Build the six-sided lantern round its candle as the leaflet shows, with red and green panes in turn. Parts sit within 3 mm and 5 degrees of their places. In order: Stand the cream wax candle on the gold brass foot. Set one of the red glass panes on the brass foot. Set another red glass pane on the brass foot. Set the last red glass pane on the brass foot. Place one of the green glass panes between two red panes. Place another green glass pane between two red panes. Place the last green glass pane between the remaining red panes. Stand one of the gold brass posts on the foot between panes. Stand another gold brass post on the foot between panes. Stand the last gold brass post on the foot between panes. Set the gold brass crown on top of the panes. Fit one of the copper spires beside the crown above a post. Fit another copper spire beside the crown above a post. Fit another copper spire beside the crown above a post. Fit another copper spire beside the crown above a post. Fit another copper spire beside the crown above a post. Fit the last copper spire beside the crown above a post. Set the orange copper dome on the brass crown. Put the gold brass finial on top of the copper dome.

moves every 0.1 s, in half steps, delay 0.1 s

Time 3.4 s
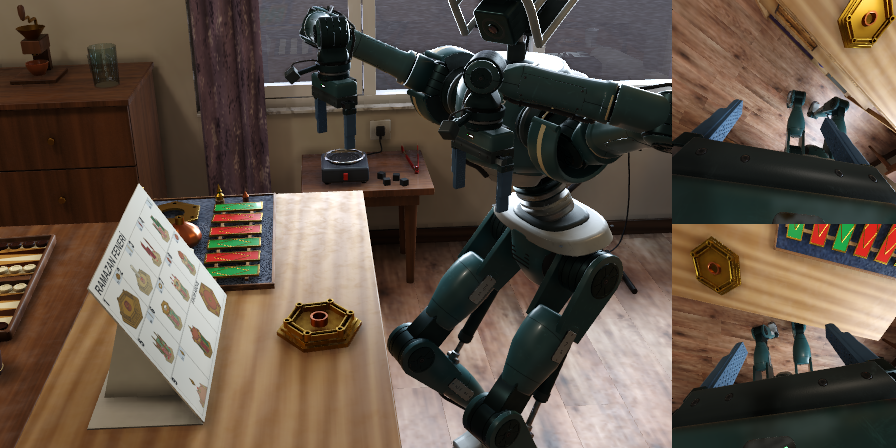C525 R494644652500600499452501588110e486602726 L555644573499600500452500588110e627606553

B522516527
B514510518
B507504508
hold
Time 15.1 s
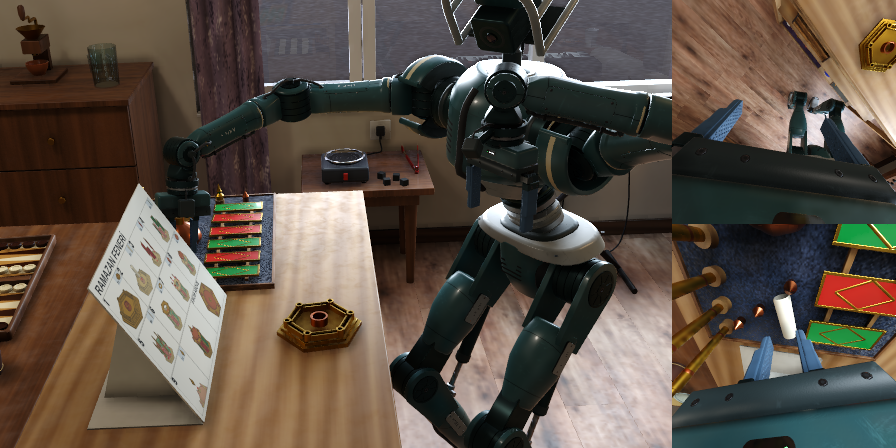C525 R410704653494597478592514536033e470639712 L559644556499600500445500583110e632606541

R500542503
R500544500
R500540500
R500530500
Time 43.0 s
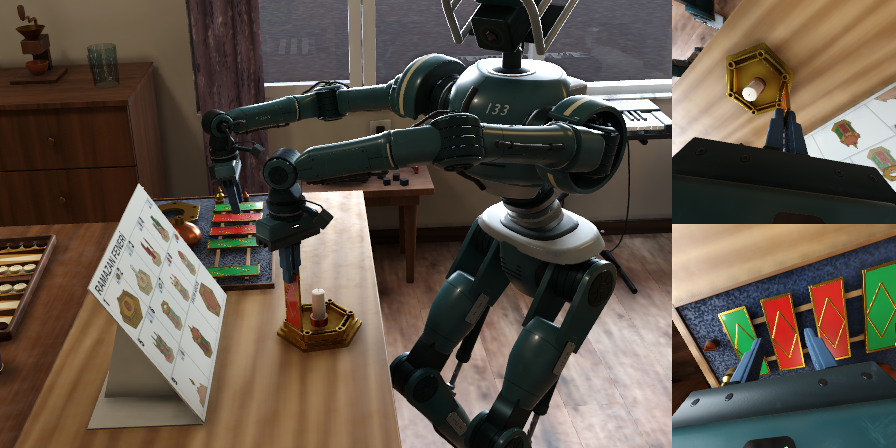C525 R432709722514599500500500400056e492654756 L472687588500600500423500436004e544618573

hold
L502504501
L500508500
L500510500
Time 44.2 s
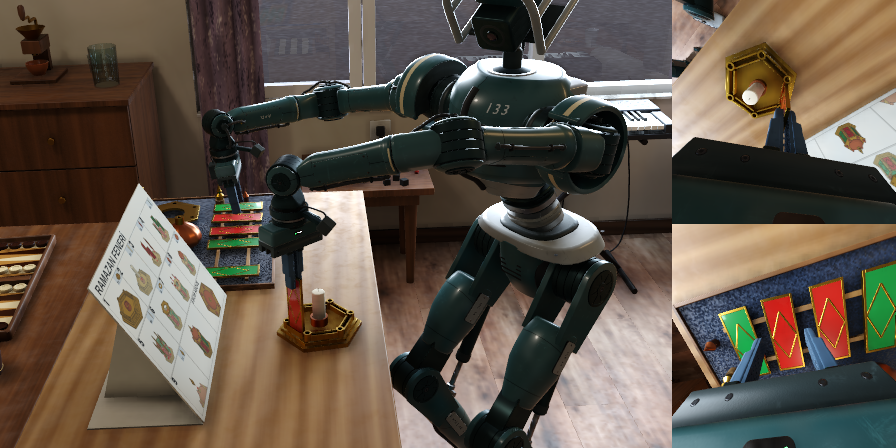C525 R432709722514599500500500400056e492654756 L472691588500600500423500436004e544619573

hold
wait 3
R500502500 L500500500500500500510
R500518500 L500500500500500500507
R499534502
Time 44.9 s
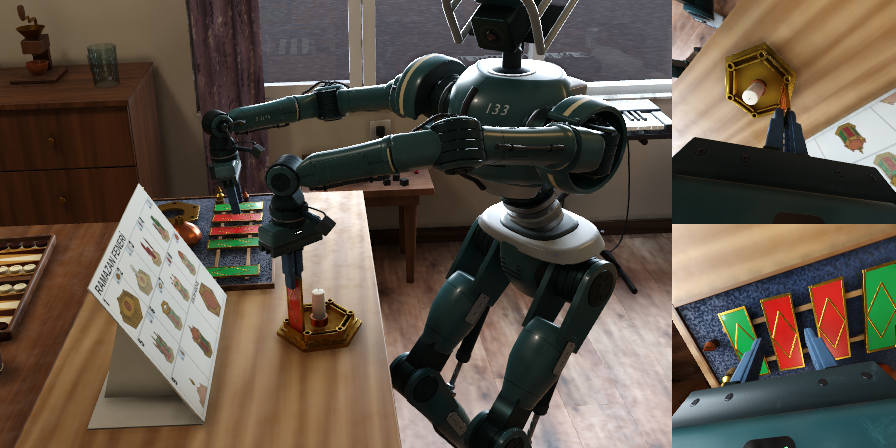C525 R432709722513599500500500400056e492654756 L472691589500600500423500436008e544619573

R499538502
R500534500
R500520500
hold
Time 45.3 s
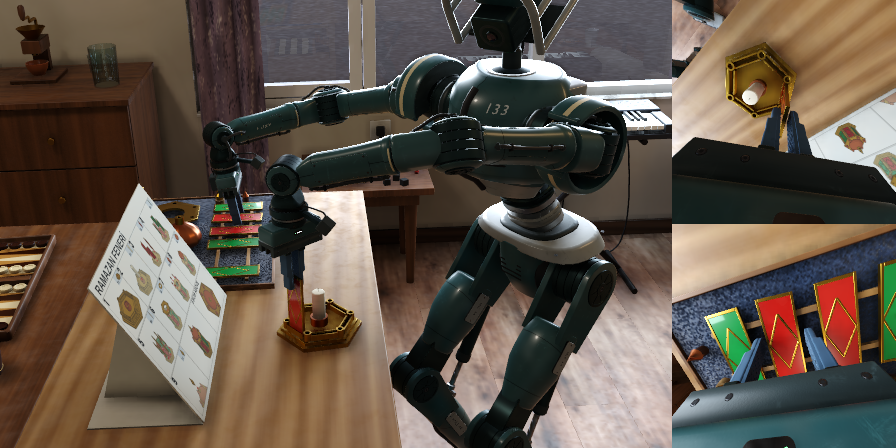C525 R432717722514599500500500400056e492656755 L472691589500600500423500436011e544619573

hold
R500500500500500500460
R500500500500500500460
R500500500500500500460
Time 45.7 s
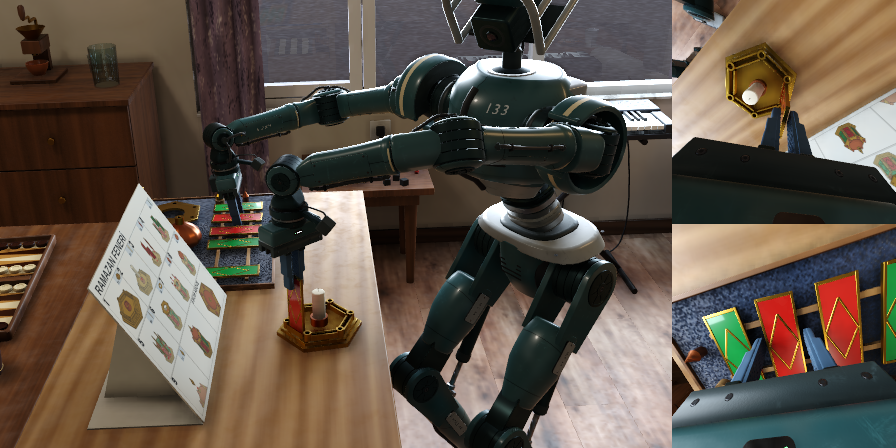C525 R432717722514599500500500400049e492657755 L472691589500600500423500436011e544619573

R500500500500500500460
R500500500500500500490
R500500500500500500490
R500500500500500500490
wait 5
R500480500 L500500500500500500513
R502460497 L500498500
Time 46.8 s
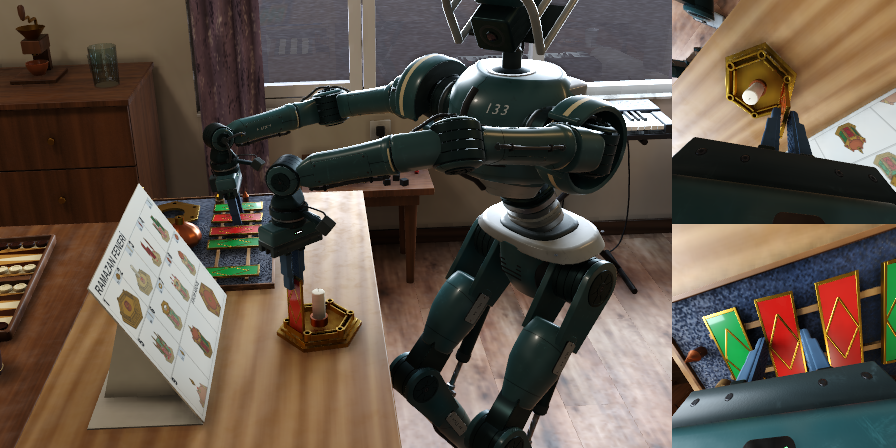C525 R432717722514599500500500400045e492657755 L472691589500600500423500436011e544619573

R511446483494506495500 L500484500
R524442463487512490500 L500470500
R542440434478522483500 L500456500
R557442407468530475500 L500450503
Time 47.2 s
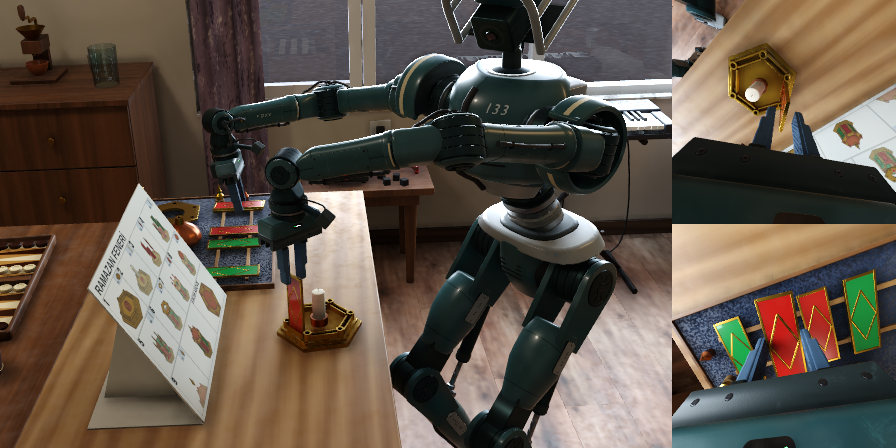C525 R435705717518598493493494400045e492654756 L472687589500600500423500436024e545617573

R563450400463532469500 L503444512500490500500
R565456401463532463500 L506444525500478500500
R559462404462532461500 L511444544500464500500
R557466407465532460500 L516444561500450500500
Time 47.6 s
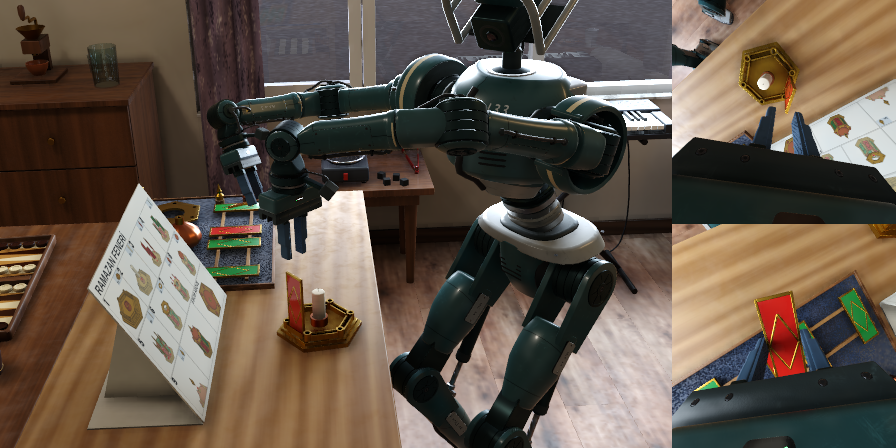C525 R448695695534586462467473410045e493654757 L473675592500600500431500428024e546611574

R554466411466532459500 L519444576500438500500
R554466415466528456500 L522448583500430500500
R552468414466526453500 L522450586500426500500e506448548
R552470414467524451500 L522452586500424500500
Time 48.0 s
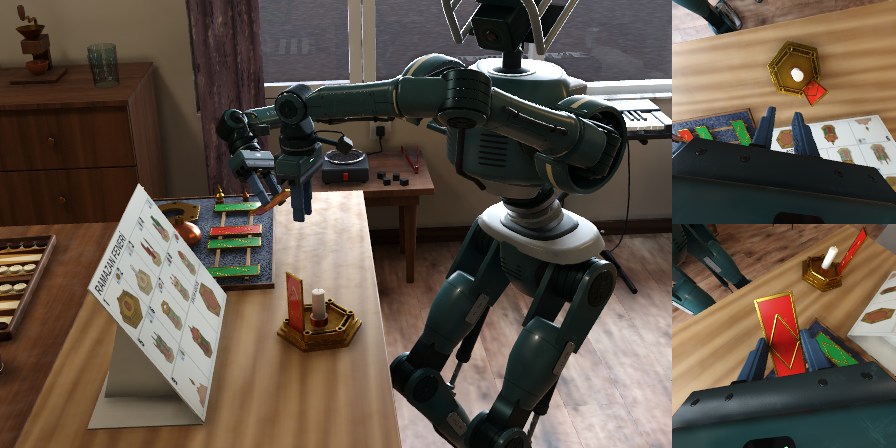C525 R460687677546560435439467427045e494657758 L478663609500600500471500404024e548601580

R551470415470522451500 L522454586500424500500
R552468414470518451500 L522456583500428500500
R554470411469514448500 L521466577500434500500
R557472407469512448500e520574468 L518478568500444500500
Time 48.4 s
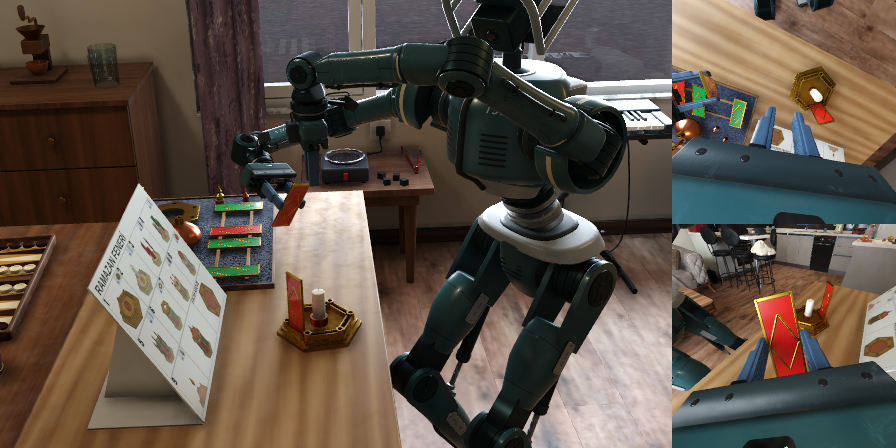C525 R471681658551525418420478444045e497665756 L483653627500600500525500403024e549591591

R559476404472510451500 L511506544500462500500
R557480407475508458500 L504530521500482500500
R545488426482504468500 L501542506501494498500
R532492449489502481500 L500540500
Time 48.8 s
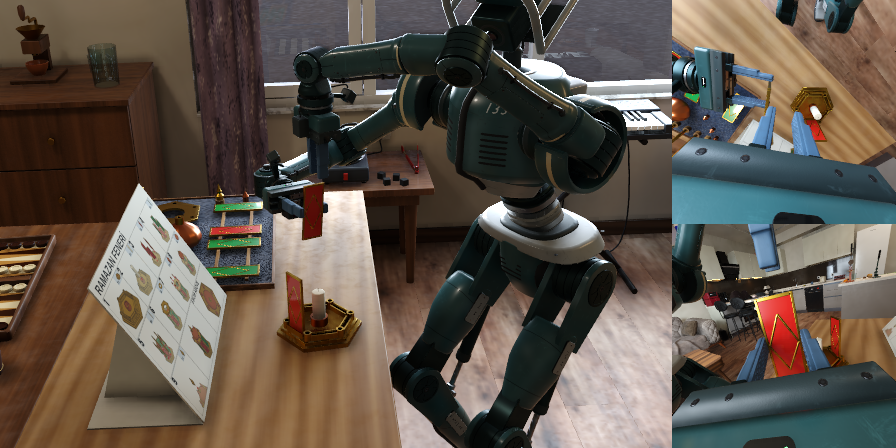C525 R483676638548491413412497452045e500680748 L485656635500600500547500412024e550589598

R515496474 L500524500
R506500492498500499500
hold
hold
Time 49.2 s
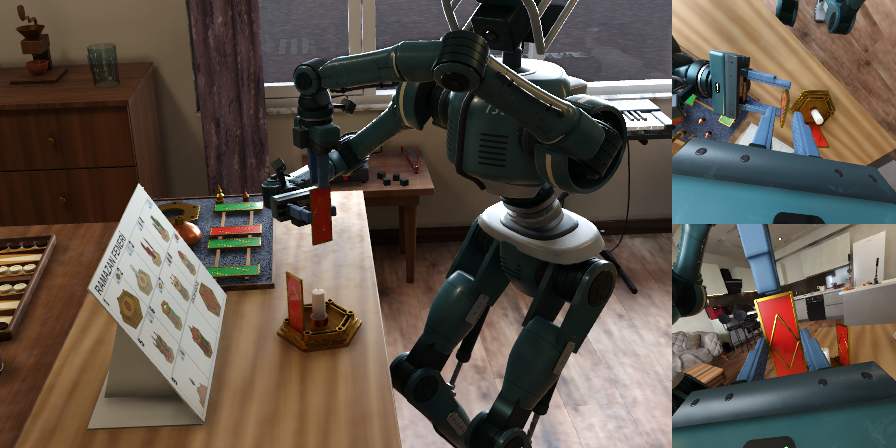C525 R486675633547485413412500452045e502685743 L485660635500600500547500412024e548590597

hold
L500514500
L502528501500500500489
L502532501
L502526501
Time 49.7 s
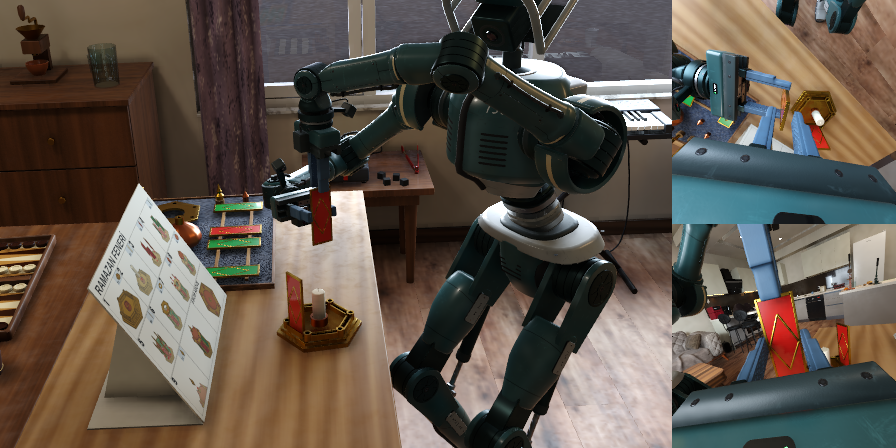C525 R486675633547486413412500452045e502685743 L485663635500600500547500412019e548591597

L502518501
hold
hold
L498498499500500500487
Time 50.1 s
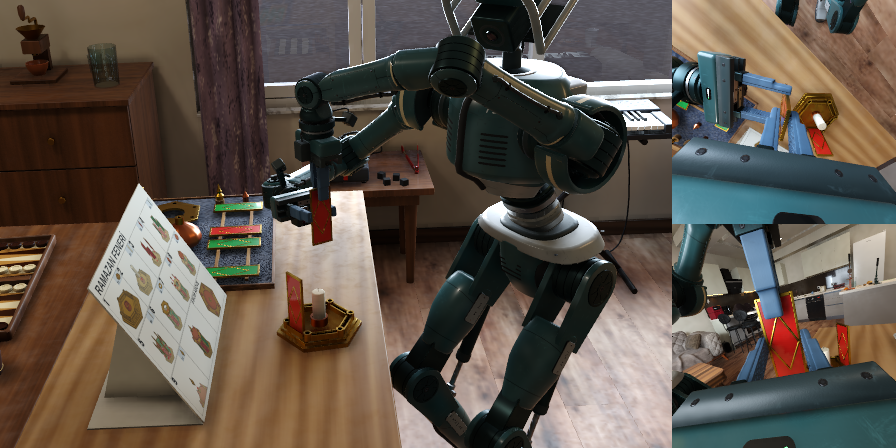C525 R486675633547486413412500452045e502685743 L486667636500600500547500412013e547593597

hold
L500500500
hold
hold
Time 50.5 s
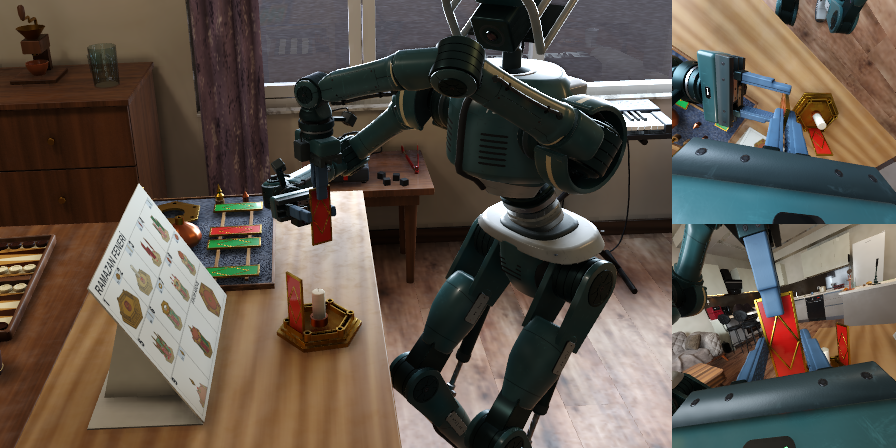C525 R486675633547485413412500452045e502685743 L485667635500600500547500412004e547593597

hold
R501498498500500500511
hold
R500500500
hold
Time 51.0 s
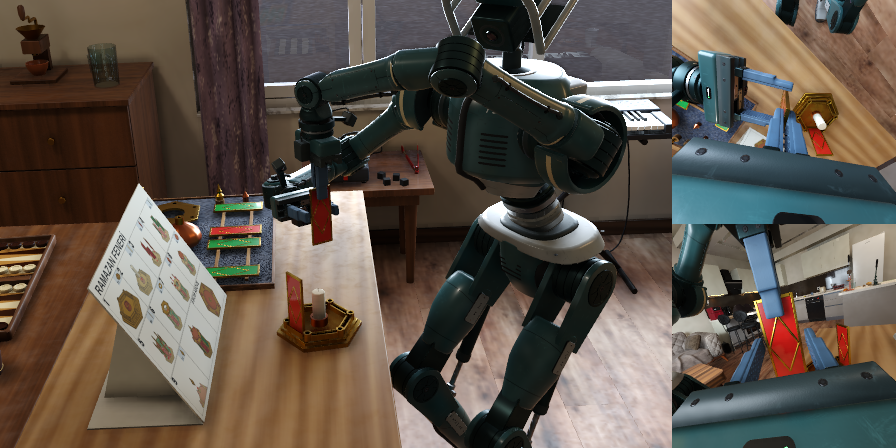C525 R486675633547485413412500452056e502685743 L485667636500600500547500412004e547593597

R493502509 L505500491
R486504525 L512500479
R473512545505500509500 L508508461500508500500
R459522562513502523500 L495524445500520500500
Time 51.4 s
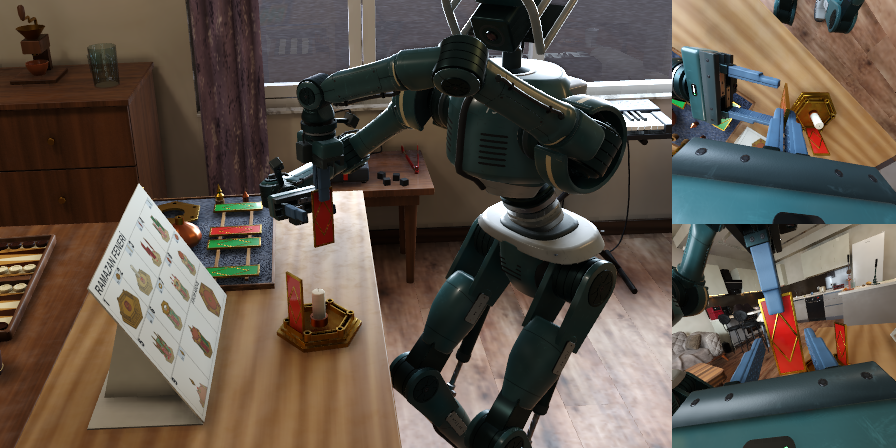C525 R484676637547486413412499452056e502685745 L487667633500600500546500411004e548592595

R449528569520500536500 L480544438501532498500
R447530568524498547500 L466558436501538498500
R448528563526496551500e483446528 L469558443500532500500
R452528562526494551500 L483548456500520500500
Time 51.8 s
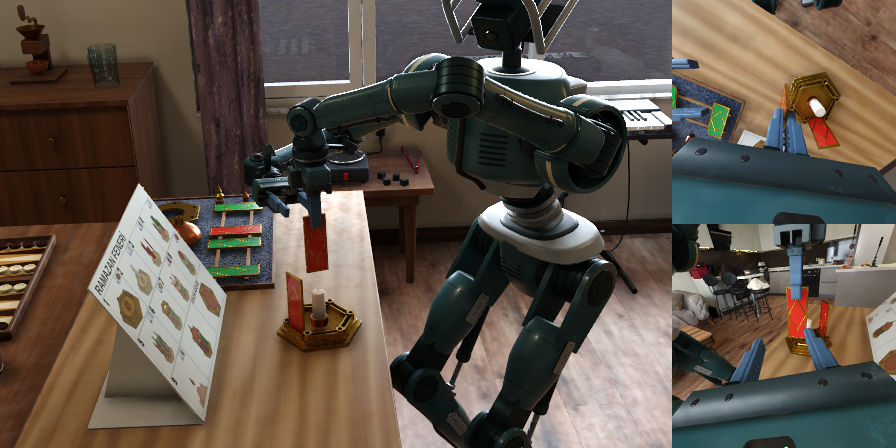C525 R472682653547518414416479450056e499671754 L481678618501600500522500403004e545601585

R455528558526490551500 L496536469500510500500
R456526557528488549500 L501528476
R456526557529486548500 L502520481
R457526555530482546500
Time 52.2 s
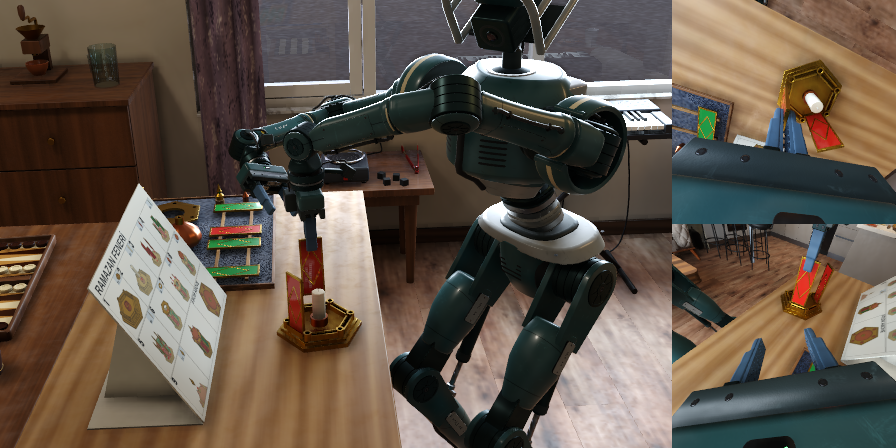C525 R463687664542548423429464439056e497663757 L480684613501600500518500402004e545605583

R457524555530480546500
R456524557531478545500
R456522557532476543500
R455522558532474540500
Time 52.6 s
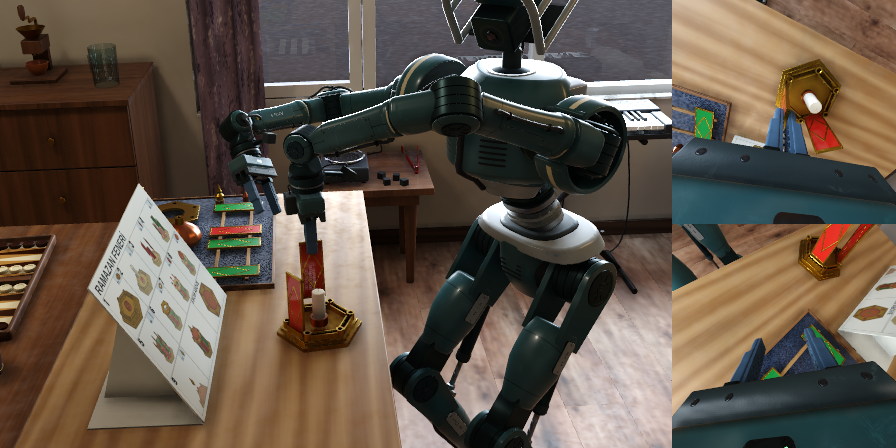C525 R454692677532576443453460421056e494658757 L480685612501600500518500402004e545605582

R453522560533474539500
R452524562536472535500
R450524565537470534500
R448526566538470532500
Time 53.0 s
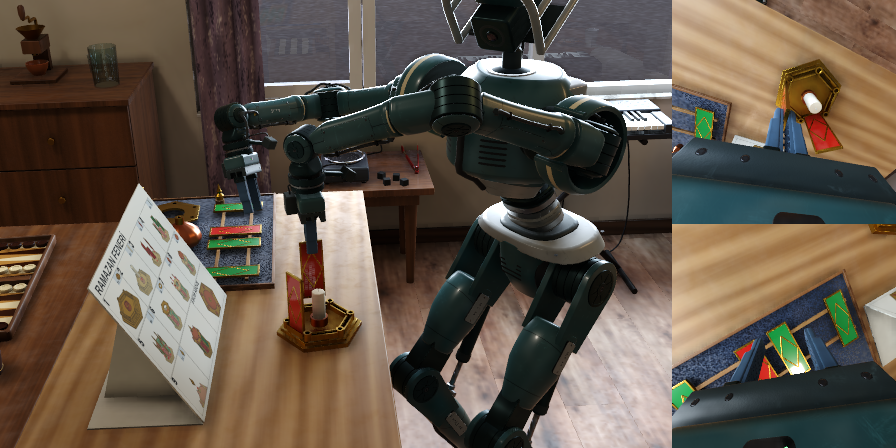C525 R443698692515595474485476404056e491655755 L480685612501600500518500402004e545605582

R451530563536472528500
R458536554531476522500
R472540536522482514500
R488538516512490507500
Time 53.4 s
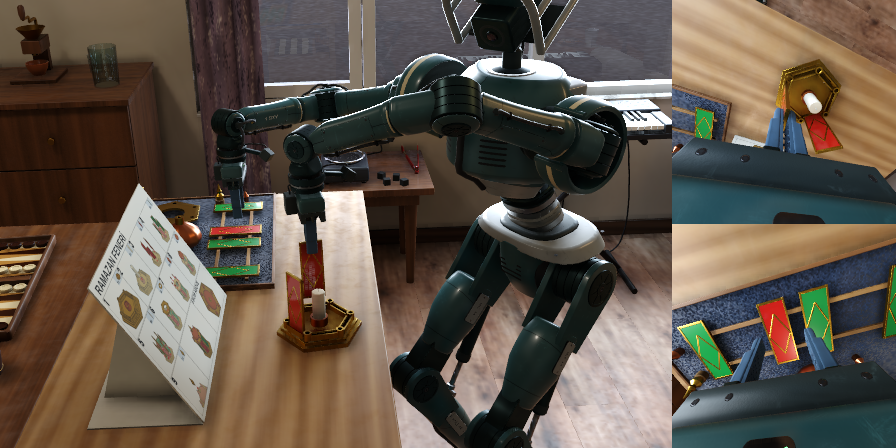C525 R434704703502600497503497400056e490655754 L480685612501600500518500402004e545605582

R496530505
hold
hold
hold
